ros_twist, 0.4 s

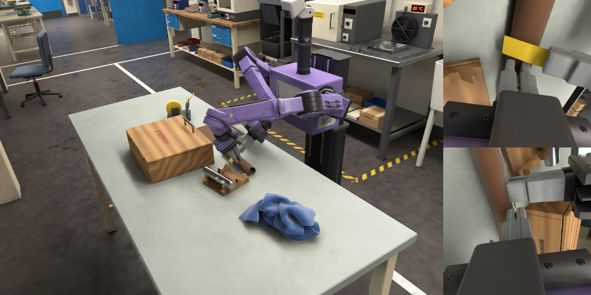R 504 171 940, 82 2 -57, 57 2 82, 1. L 540 201 921, -38 -1 -93, -92 -4 38, 9. Base. Camera 1118 1264 1644, -38 -79 -48, -88 47 -8

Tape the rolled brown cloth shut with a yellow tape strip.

right_twist: {linear: {x: -0.003, y: 0.000, z: -0.008}, angular: {x: 0.01, y: -0.03, z: 0.00}}
right_gripper: {position: 0.000}
left_twist: {linear: {x: 0.000, y: 0.000, z: 0.000}, angular: {x: 0.00, y: 0.00, z: 0.00}}
left_gripper: {position: 0.009}
cmd_vel: {linear: {x: 0.000, y: 0.000}, angular: {z: 0.000}}
